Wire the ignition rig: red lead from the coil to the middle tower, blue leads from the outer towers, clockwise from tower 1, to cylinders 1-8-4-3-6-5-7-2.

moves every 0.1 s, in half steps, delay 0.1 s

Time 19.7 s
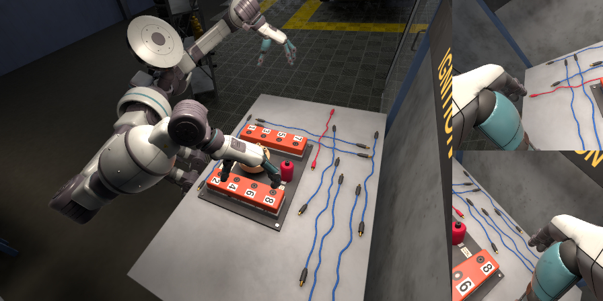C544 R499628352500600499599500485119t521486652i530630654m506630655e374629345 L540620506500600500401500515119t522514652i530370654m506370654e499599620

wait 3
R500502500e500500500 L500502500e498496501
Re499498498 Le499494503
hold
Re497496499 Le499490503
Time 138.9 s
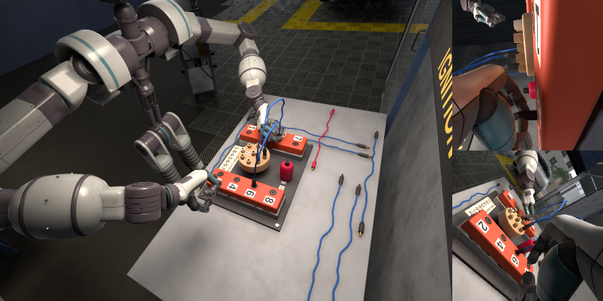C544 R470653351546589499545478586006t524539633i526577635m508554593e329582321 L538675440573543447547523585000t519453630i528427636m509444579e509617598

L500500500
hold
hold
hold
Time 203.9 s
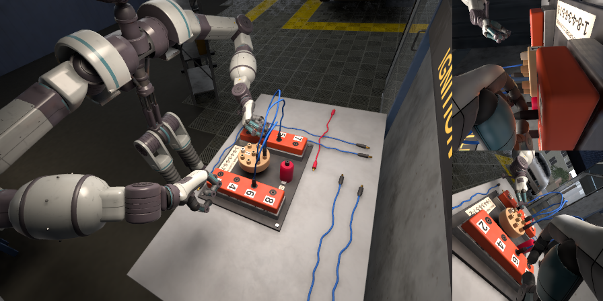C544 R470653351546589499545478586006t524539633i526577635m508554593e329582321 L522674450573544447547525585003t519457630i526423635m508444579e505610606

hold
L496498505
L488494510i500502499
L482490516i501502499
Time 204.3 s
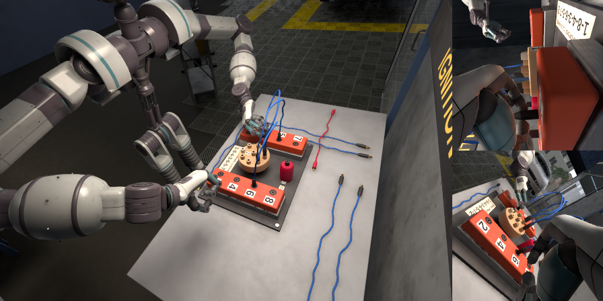C544 R470653351546589499545478586006t524539633i526577635m508554593e329582321 L521674450573544447547525585004t519457630i526421636m508444579e505609606

L481488526504500502500
L488492536511498502500i501502499
L506500549520494506500i501504498
L522508555527492509500t502501501i500501500m500501505
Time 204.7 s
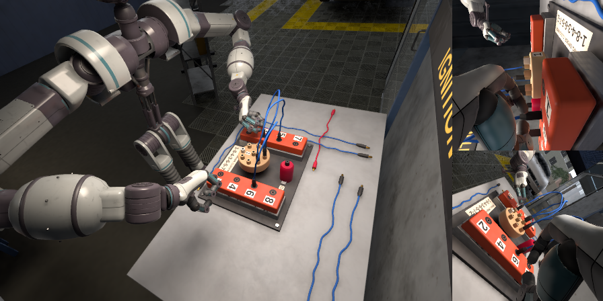C544 R470653351546589499545478586006t524539633i526577635m508554593e329582321 L519672456573547450545521587003t519457630i527423635m508444579e503605610

L531512559531488511500t503502502i499499501m500500507
L532514560532486513500t504503503m500500507
L533514562533486514500m500500507
L535514561533486517500t502502501m500501506
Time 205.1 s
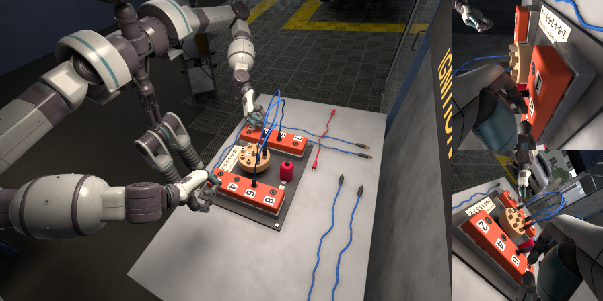C544 R470653351546589499545478586006t524539633i526577635m508554593e329582321 L525676470572562468537505593005t522459632i526423635m508444586e502594614

L535516558534484519500
L536516555531486518500
L537514550528490518500m500500502
L540512543525496520500
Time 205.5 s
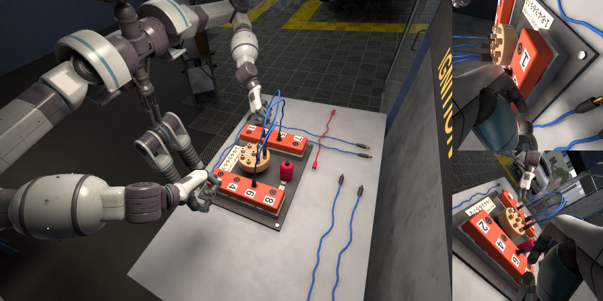C544 R470653351546589499545478586006t524539633i526577635m508554593e329582321 L532679483566575490529488595006t524461633i526423635m508446591e502587616

L543512537522500519500
L546510530518506520500e513480491
L546508523515512519500
L549504516512518518500
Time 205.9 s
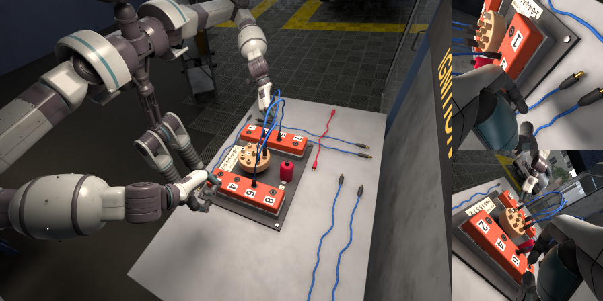C544 R470653351546589499545478586006t524539633i526577635m508554593e329582321 L542682491554584500535478591006t524461633i526423635m508446592e504582615

L547506510512524518500
L549504506510526520500
L551504505510528520500
L550504503511528517500
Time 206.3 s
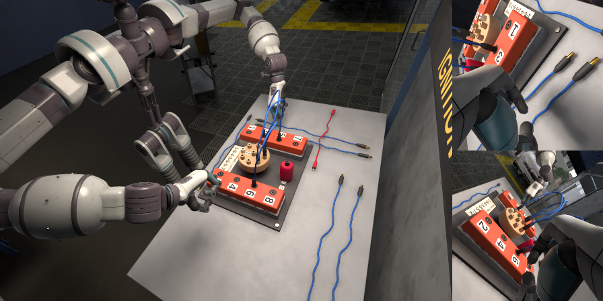C544 R470653351545589499545478586006t524539633i526577635m508554593e329582321 L550683493544590498551477583006t524461633i526423635m508446592e508582611

L549502502511530517500
L550502501513530516500
L550504501514528515500
L549506502516528514500
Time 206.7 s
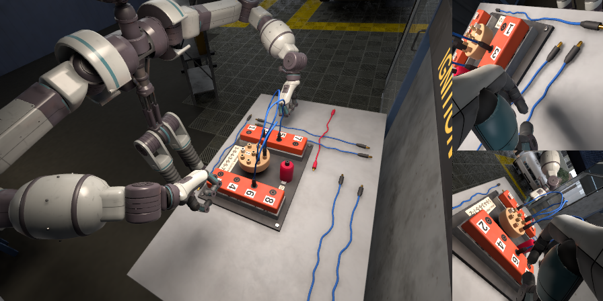C544 R470653351545589499545478586006t524539633i526577635m508554593e329582321 L560684493533594496570478568006t524461633i526423635m508446592e516583603

L549504502516530514500e547502436
L550504503518530512500
L552504502518528510500
L549508502518528510500
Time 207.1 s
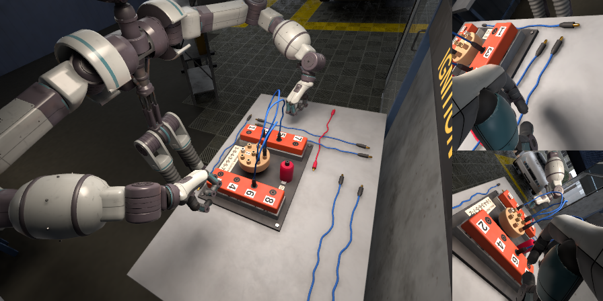C544 R470653351546589499545478586006t524539633i526577635m508554593e329582321 L570685494523597500585480549006t524461633i526423635m508446592e525584590

L548506500520530509500
L548506500522530507500
L549506502522528505500
L547508503521528503500e534500421
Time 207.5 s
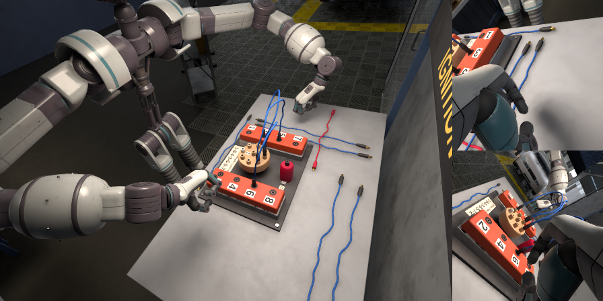C544 R470653351545589499545478586006t524539633i526577635m508554593e329582321 L580686494517598508594481527006t524461633i526423635m508446592e533586575

L547506503521530503500e531498420
L547506503522530505500e529502417
L546508501522530505500e524506415
L548508500521530503500
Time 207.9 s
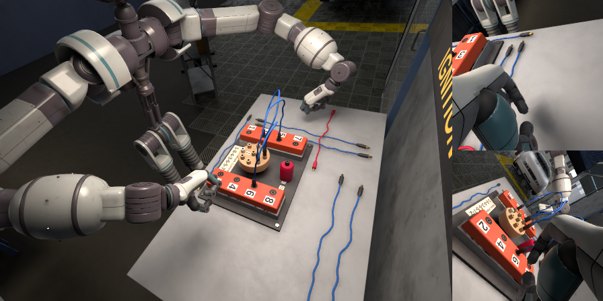C544 R470653351545589499545478586006t524539633i526577635m508554593e329582321 L590687495516597517599483504006t524461633i526423635m508446592e540586559

L549506502521530503500
L547508503522532505500
L547510503524532504500
L548508500524532504500
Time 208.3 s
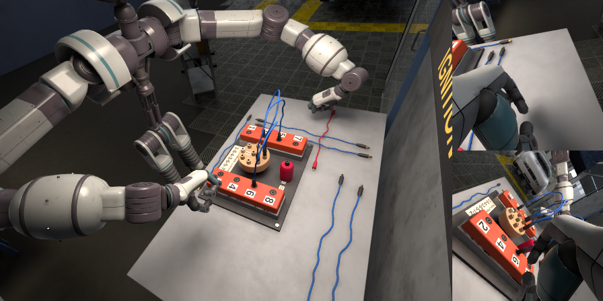C544 R470653351545589499545478586006t524539633i526577635m508554593e329583321 L600688496516595526597489480006t524461633i526423635m508446592e543589542

L546508501524532504500
L544510502523532502500
L541516504522528500500
L533522503518524498500
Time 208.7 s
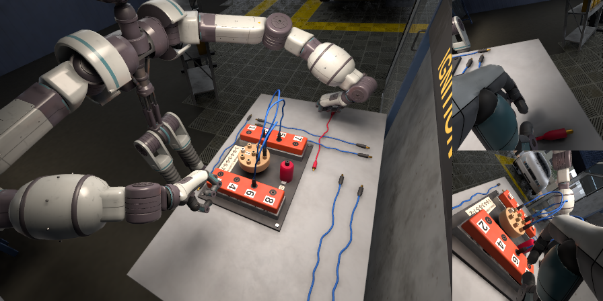C544 R470653351545589499545478586006t524539633i526577635m508554593e329582321 L609689496519591536591497458006t524461633i526423635m508446592e544593524

L523530502515518497500
L516526502509512496500
L508516502
hold
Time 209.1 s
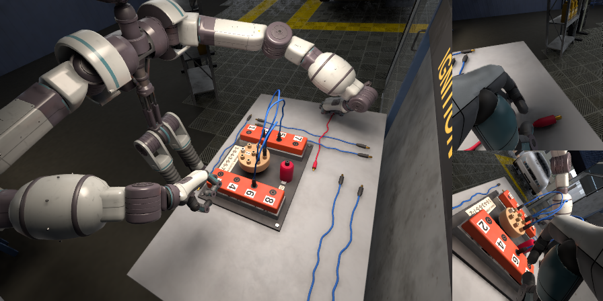C544 R470653351545589499545478586006t524539633i526577635m508554593e329583321 L614694497524588540585501448006t524461633i526423635m508446592e542598513

hold
hold
hold
L506508513
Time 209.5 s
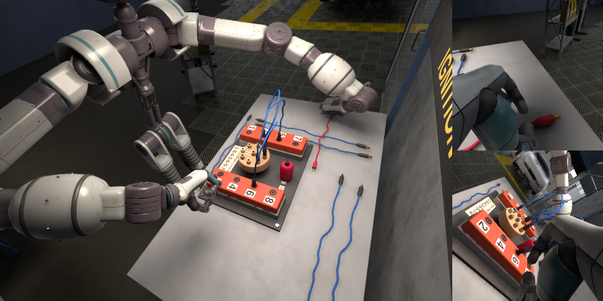C544 R470653351546589499545478586006t524539633i526577635m508554593e329582321 L614695497525588540585500448006t524461633i526423635m508446592e542598513

L514514525e498508494
L516522532e496514491
L516522528502500499500e495518489
L511524521
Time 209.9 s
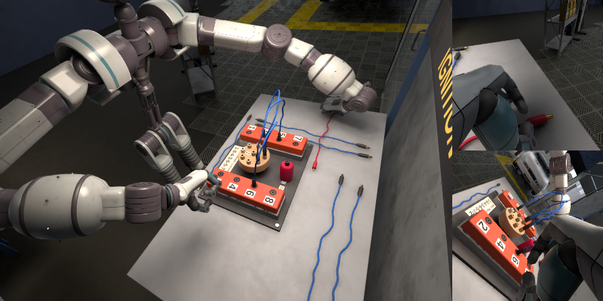C544 R470653351546589499545478586006t524539633i526577635m508554593e329582321 L617698501524588541585500448006t524461633i526423635m508446592e542600512

L507524510
L504518502
L500516500
hold
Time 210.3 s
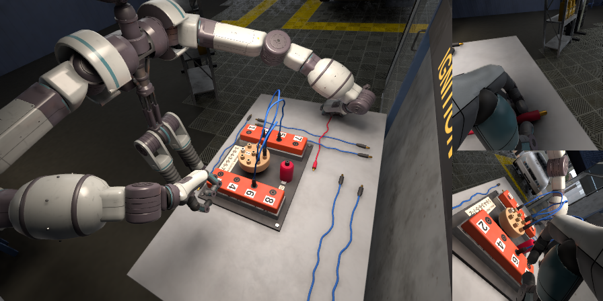C544 R470653351546589499545478586006t524539633i526577635m508554593e329582321 L618702503525588541585500448006t524461632i526423635m508446592e540605509

L498508501t500501501
hold
hold
Lt499499501i500501500
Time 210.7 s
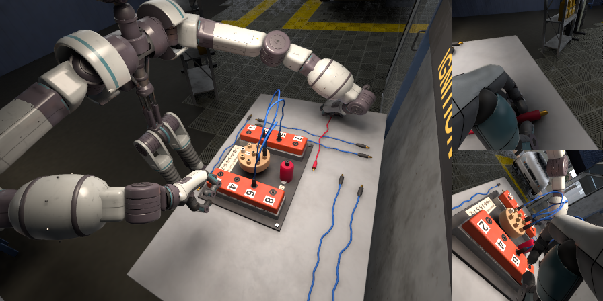C544 R470653351546589499545478586006t524539633i526577635m508554593e329583321 L618702503525588541585500448006t525461632i526423635m508446592e540605509

Lt499496501i500504500
hold
Li500504501
Lt499497498i501504498
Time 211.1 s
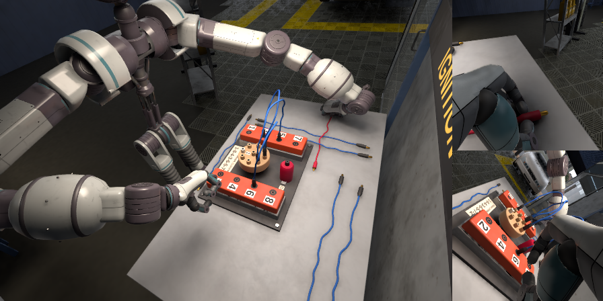C544 R470653351546589499545478586006t524539633i526577635m508554593e329583321 L618702503525588541585500448003t525459633i527426635m509446592e540605509

Lt501485493i503515492m500500497
Lt502475485i505523484m500501496
Lt503473484i505525483
Lt503472484i505525483m500500496
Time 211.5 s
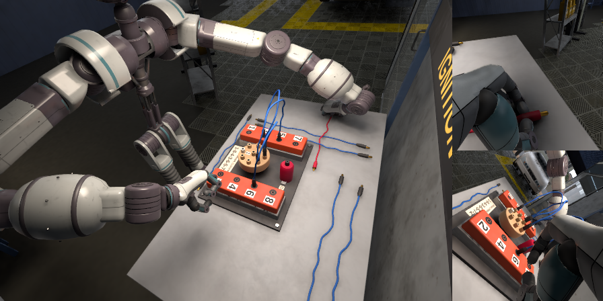C544 R470653351546589499545478586006t524539633i526577635m508554593e329583321 L618702503525588541585500448000t525457631i527428634m509446589e540605509

Lm500500496
Lm500500496
Li505526483m500500496
hold
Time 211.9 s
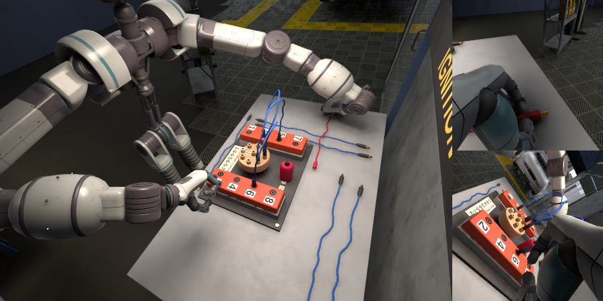C544 R470653351546589499545478586006t524539633i526577635m508554593e329582321 L618702503525588541585500448000t525456632i528428634m509446585e540605509

L499504503m500500496
L498492501
L497474499498498501500m500499497
L493444493492496505500t504474484i505525484m500499498
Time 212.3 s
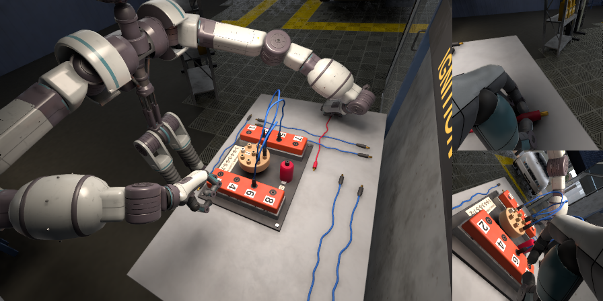C544 R470653351545589499545478586006t524539633i526577635m508554593e329583321 L617701503525588541585500448000t525456632i527428634m509446581e541605510

L485422484485492510500t503477487i504522487m500499498
L474412471477488512500i505522486m500499498e516434554
L466408462472484516500t504474484i505525484m500499499e513436556
L463404457470482517500t505472483i506526483e509442558
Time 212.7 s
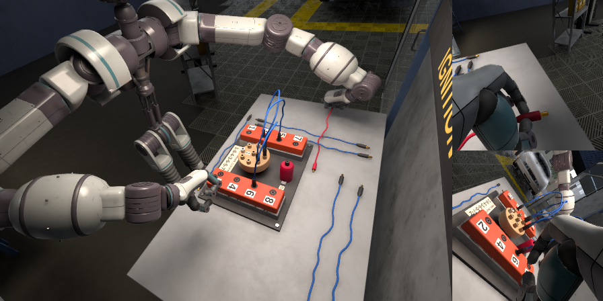C544 R470653351546589499545478586006t524539633i526577635m508554593e329582321 L614685498517593531589499453000t524456632i527428634m509444578e544593520

L459410455470482517500i506526483e505452556
L457414452469482515500e503458556
L455414448468482513500e499464553
L451418446470482512500e496470553
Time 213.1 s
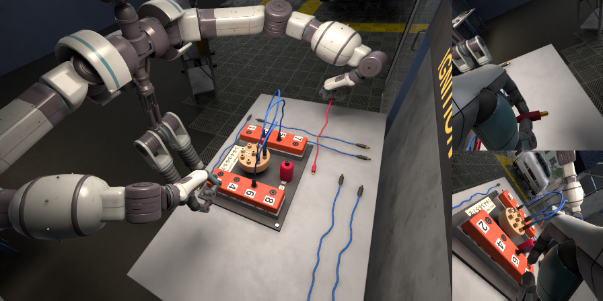C544 R470653351546589499545478586006t524539633i526577635m508554593e329582321 L605667488506599513594499465000t524456632i527428634m509444578e545582532

L449422443470482512500e495476551
L445428441472482511500e494482549
L444428436470484510500e493484548
L442432433471484507500e491486544
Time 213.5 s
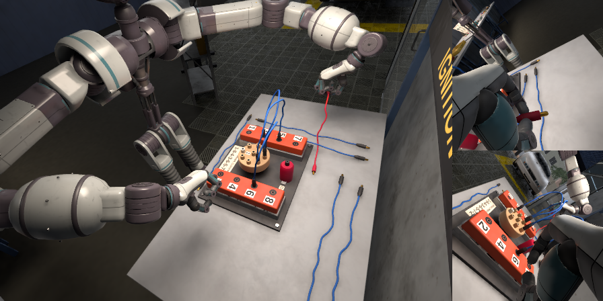C544 R470653351546589499545478586006t524539633i526577635m508554593e329582321 L593651475499600493597499477000t524456632i527428634m509444578e544576543

L439438432472482509500e491492541
L440438429474484507500e493492533
L444440424476486506500e494494523
L453438421476486504500e498492511
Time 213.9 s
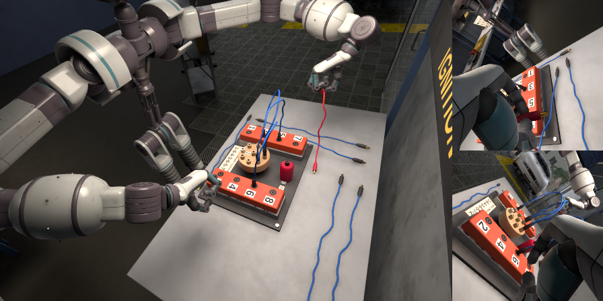C544 R470653351546589499545478586006t524539633i526577635m508554593e329582321 L581637460497597475599500488000t524456632i527428634m509444578e543573551

L462436420479488504500e499490498
L471438419481490503500e504488483
L479436416485492503500e506486470
L483444415487494502500e509488459
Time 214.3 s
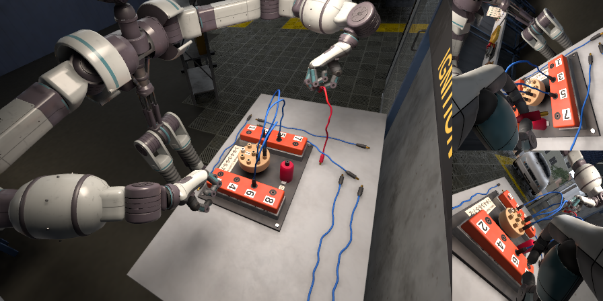C544 R470653351546589499545478586006t524539633i526577635m508554593e329582321 L574624443499593463600500496000t525456632i527428634m509444578e542570551

L485450414489498502500t505474484i506524484e511488450
L483454411491498501500t504477487i504521487e509486444
L479464409493498500500t505476486i505522486e507490438
L471472407t505474484i506524484e505490437
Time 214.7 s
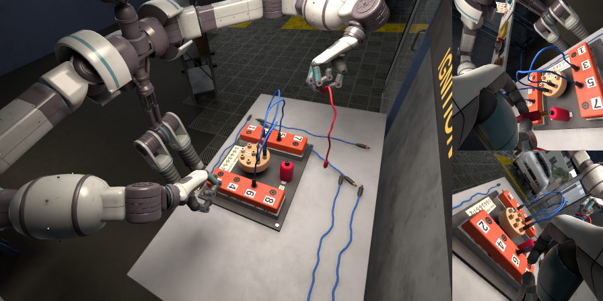C544 R470653351545589499545478586006t524539633i526577635m508554593e329583321 L570614425499590457600501499000t525456632i528428634m509444578e545567541

L461480406494500499500t505472483i505526483e505494437
L451494406496500501500i506525483e503500438
L445498404496500501500t504475485i505523485e501500440
L440500403496500501500t505472483i506525483e500500438
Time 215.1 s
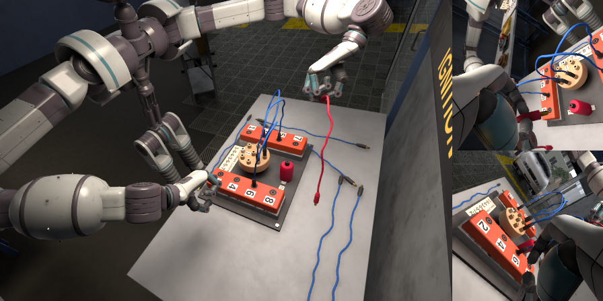C544 R470653351545589499545478586006t524539633i526577635m508554593e329583321 L562610405499589455600501499000t525456632i527428634m509444578e545566527

L437506403496500501500e498504435
L437506403e494504432
L437504403e492500429
L434508402496500501500e491504427
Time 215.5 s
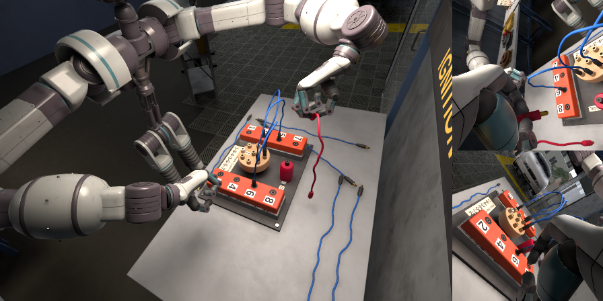C544 R470653351546589499545478586006t524539633i526577635m508554593e329582321 L549611384499588453600501499000t525456632i527428634m509444578e545566513

L435510404494498499500e488506427
L439506406e484504427
L442510411e481506427
L449530421496500501500e484518434
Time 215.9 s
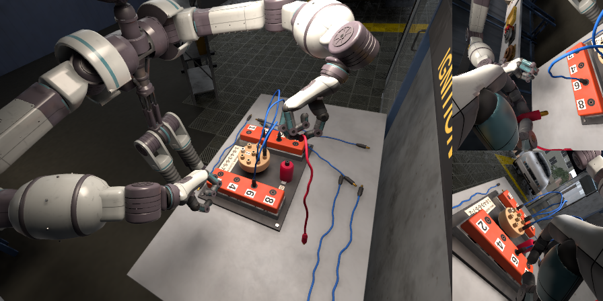C544 R470653351546589499545478586006t524539633i526577635m508554593e329582321 L536612364500588452600500499000t525456632i527428634m509444578e542566497

L456542433e485524448
L467556450e488530460
L477566465496500501500e491538472
L490568485492504503500e497546492
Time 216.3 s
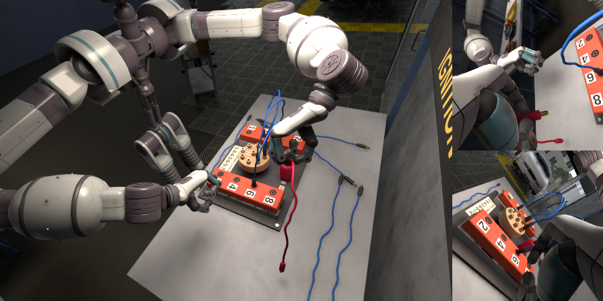C544 R470653351545589499545478586006t524539633i526577635m508554593e329582321 L527622351499587451600500499000t525456632i527428634m509444578e539570484

L498556501488506503500
L506540517484510505500t505474484i506524485
L511522528478514507500t504477487i504521488m500499499
L517500537473518510500t504481489i504518490m500499497
